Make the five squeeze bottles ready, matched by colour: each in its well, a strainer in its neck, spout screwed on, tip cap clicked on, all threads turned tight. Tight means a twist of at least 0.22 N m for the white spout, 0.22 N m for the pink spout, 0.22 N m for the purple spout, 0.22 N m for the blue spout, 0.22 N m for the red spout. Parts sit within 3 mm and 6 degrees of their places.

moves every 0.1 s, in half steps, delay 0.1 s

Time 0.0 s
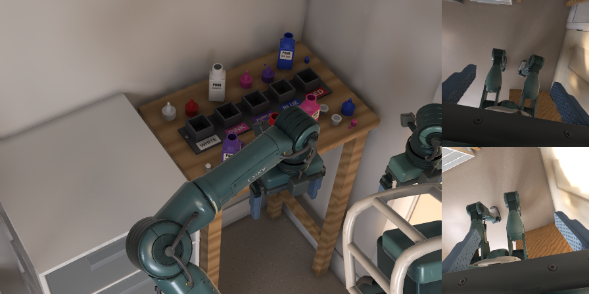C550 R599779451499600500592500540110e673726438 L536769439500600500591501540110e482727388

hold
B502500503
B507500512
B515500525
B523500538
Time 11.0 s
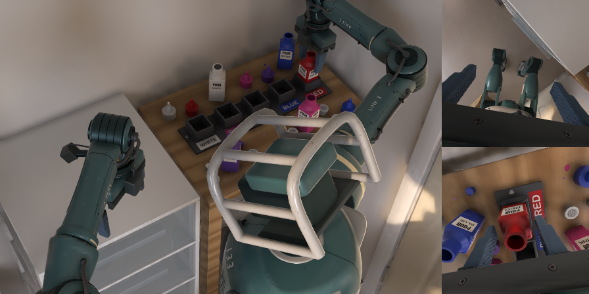C550 R566813586500600500556500417056e607758522 L460769434500600500544501590110e451727360

R483424526500452500500
R471448541500440500500
R469474543499446499500e448546550
R476496536499462499500e455542540
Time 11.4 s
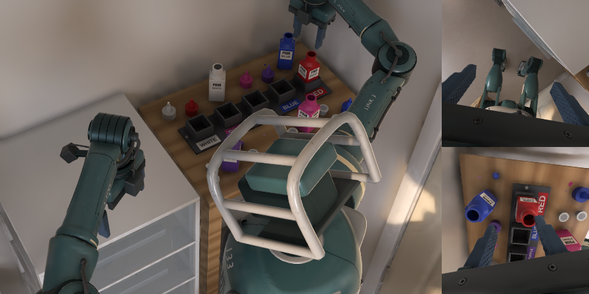C550 R562799592500600500582501442056e601760527 L460769434500600500544501590110e451727360

R479508530500472500500e465524524
R482510527500476500500e468508519
R482510527500478500500
R482510527500478500500
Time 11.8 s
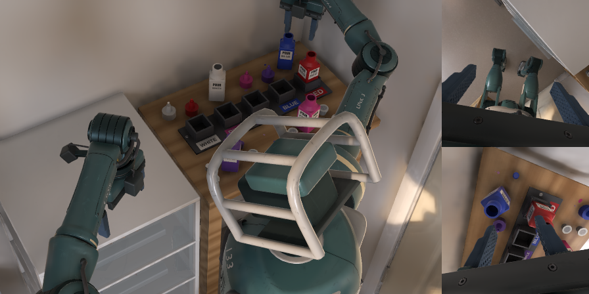C550 R558800598500600500592500460056e593765533 L460769434500600500544501590110e451727360

R479512527500476500500
R476518530500476500500
R479522530500478500500
R488516519501486501500
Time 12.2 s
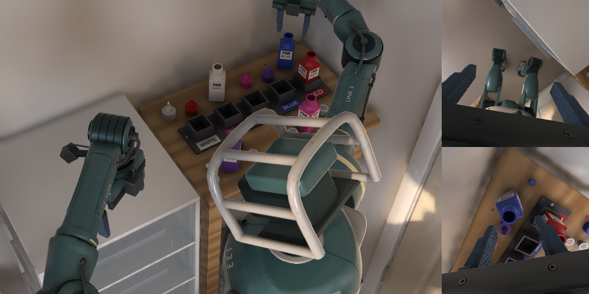C550 R554803604500600500597500476056e585760536 L460769434500600500544501590110e451727360

hold
hold
hold
hold
hold
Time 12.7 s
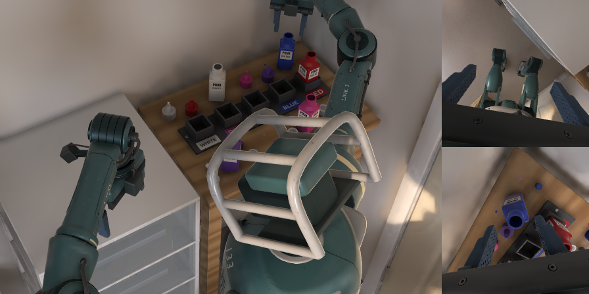C550 R553804605499600500598501480056e582759536 L460769434500600500544501590110e451727360

hold
R501502499
hold
hold
hold
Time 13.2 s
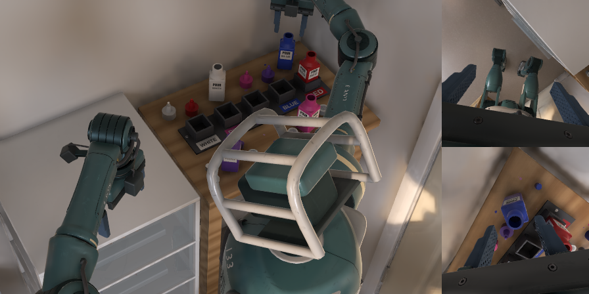C550 R553804605499600500598501480056e582759536 L460769434500600500544501590110e451727360

R500506503499494499500
R501516504499490499500
R500524503501492499500
R501532501
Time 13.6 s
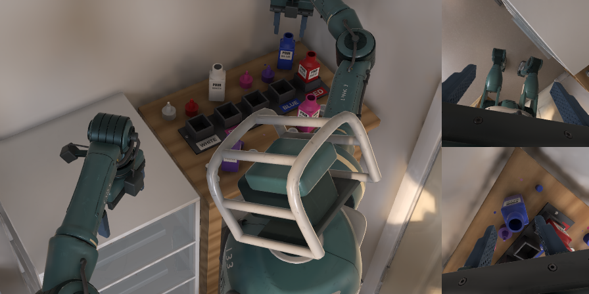C550 R553807605500600500599500484056e581759537 L460769434500600500544501590110e451727360

R500548500500500500500
R500562500
R501554501
R501534501
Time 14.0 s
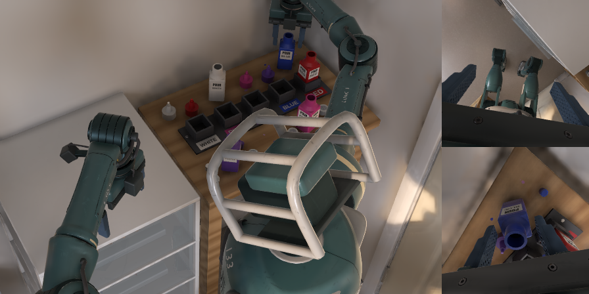C550 R553817605500600500599500485056e583764537 L460769434500600499544501590110e451727360

R500514500
hold
hold
R500500500500500500482
hold
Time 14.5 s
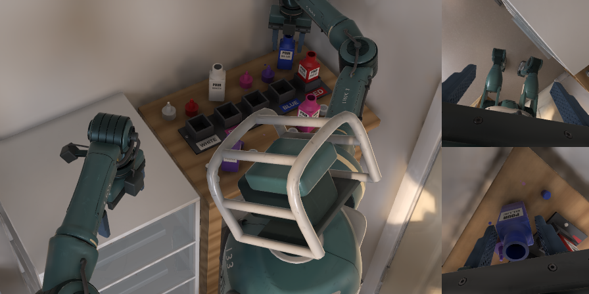C550 R553820605500600500599500485056e584766537 L460769434500600500544501590110e451727360

hold
hold
hold
hold
R500500500500500500495
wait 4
R500482497
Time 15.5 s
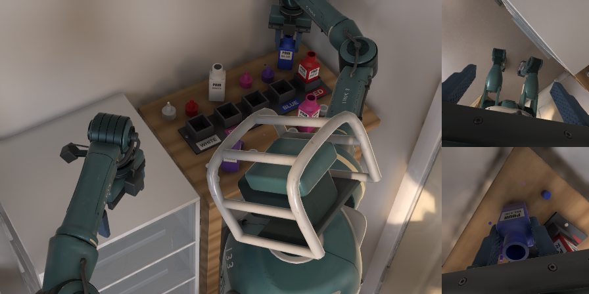C550 R553820606500600500599500485041e584766537 L460769434500600500544501590110e451727360

R498462493500504500500
R495438476500516500500
R492424459500528500500e531508488
R495436453500532500500e534522488
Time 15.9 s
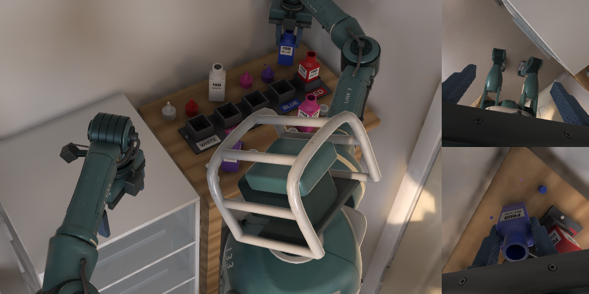C550 R553813603500600500598500480041e586764536 L460769434500600499544501590110e451727360

R497466458500530500500e528524491
R494488463500526500500e525516491
R491492463500524500500e525490486
R492492462499524501500e527468478
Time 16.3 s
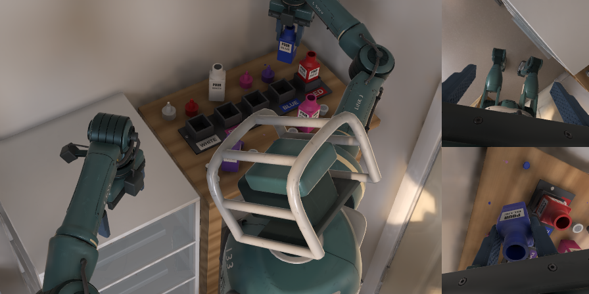C550 R551804594500600501592500460041e592769534 L460769434500600499544501590110e451726360

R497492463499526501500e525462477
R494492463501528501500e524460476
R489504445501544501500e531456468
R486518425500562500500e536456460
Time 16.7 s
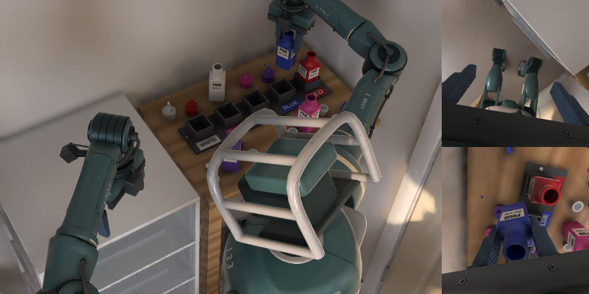C550 R550803586500600501582500443041e598761530 L460769434500600499544501590110e451727360

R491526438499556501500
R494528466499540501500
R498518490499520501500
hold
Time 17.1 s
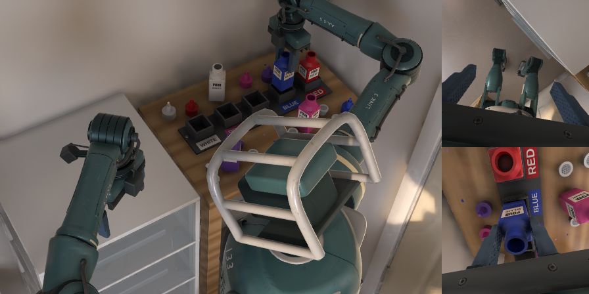C550 R548807575500600500556500417041e603754524 L460769434500600499544501590110e451727360

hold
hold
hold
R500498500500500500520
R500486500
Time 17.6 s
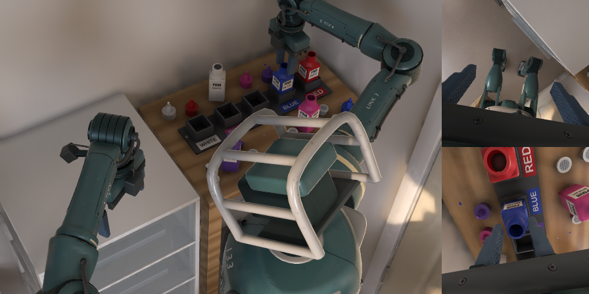C550 R548808574500600500553500415036e604754523 L460769434500600500544501590110e451727360

R501472496
R508472483500494500500
R519478463500490500500
R532486436500482500500
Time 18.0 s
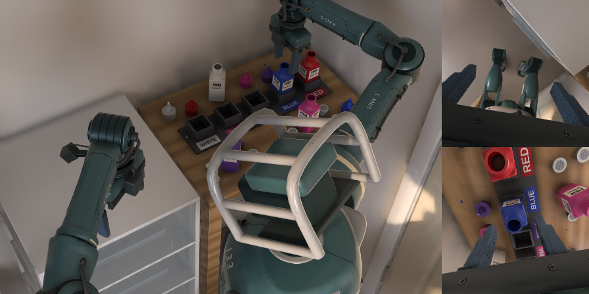C550 R549804573500600500554500416056e604753522 L460769434500600499544501590110e451727360

R541494415500476500500
R544500409500474500500
R543504413499476499500
R532508433497482500500
